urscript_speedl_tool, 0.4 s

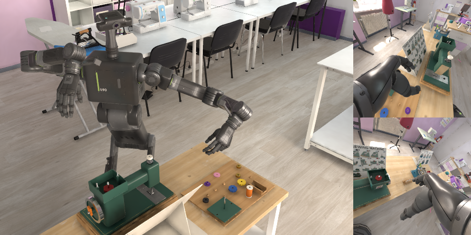R -420 744 1295, 0 100 0, -17 0 -99, 96, tips 15 -12 123, 21 106 124, 4 106 125, -13 107 122, -28 104 102. L 129 972 1337, -68 72 14, 14 -7 99, 52, tips 15 -13 124, 24 -81 126, 6 -81 125, -10 -40 66, -21 -39 59. Base. Camera 1280, 0 52 85, 100 1 0

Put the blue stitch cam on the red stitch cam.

speedl(in_tool([0.000, -0.001, 0.000, 0.00, 0.00, 0.00]), a=5) # right
rq_move(0) # right
set_thumb([0.000, 0.000, 0.000]) # right
set_index([0.000, 0.000, 0.000]) # right
set_middle([0.000, 0.000, 0.000]) # right
set_ring([0.000, 0.000, 0.000]) # right
set_little([0.000, 0.000, 0.000]) # right
speedl(in_tool([-0.213, 0.048, 0.049, 0.05, -0.72, 0.06]), a=5) # left
rq_move(115) # left
set_thumb([0.000, 0.000, 0.000]) # left
set_index([0.000, 0.000, 0.000]) # left
set_middle([0.000, 0.000, 0.000]) # left
set_ring([0.000, 0.000, 0.000]) # left
set_little([0.000, 0.000, 0.000]) # left
set_base([0.000, 0.000, 0.000])
